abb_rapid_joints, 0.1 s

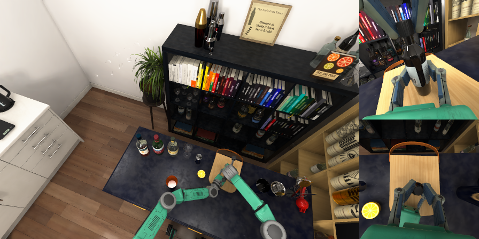R joints 98 11 76 63 73 72 73, 730 -126 154, 48 -14 -87, -29 -96 0, 20. L joints 71 -6 77 52 -27 39 116, 736 -130 71, 90 -42 -9, -42 -91 -1, 29. Torso joints 472. Base. Camera 249 120 1370, 52 16 -84, 31 -95 2
T_ROB_R: MoveAbsJ [97.9,11.2,76.3,62.7,73.5,72.1,73.0], vmax, fine, tool0;
T_ROB_R: g_MoveTo 19.6;
T_ROB_L: MoveAbsJ [71.0,-5.7,76.9,52.0,-27.0,38.8,116.1], vmax, fine, tool0;
T_ROB_L: g_MoveTo 29.3;
Set_torso [471.7];
Set_base [0.0,0.0,0.0];

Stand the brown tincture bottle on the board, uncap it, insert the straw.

T_ROB_R: MoveAbsJ [97.1,17.6,78.6,68.1,77.0,62.9,49.8], vmax, fine, tool0;
T_ROB_R: g_MoveTo 0.1;
T_ROB_L: MoveAbsJ [70.8,-5.8,77.0,51.8,-27.1,38.8,116.4], vmax, fine, tool0;
T_ROB_L: g_MoveTo 0.1;
Set_base [0.0,0.1,0.0];
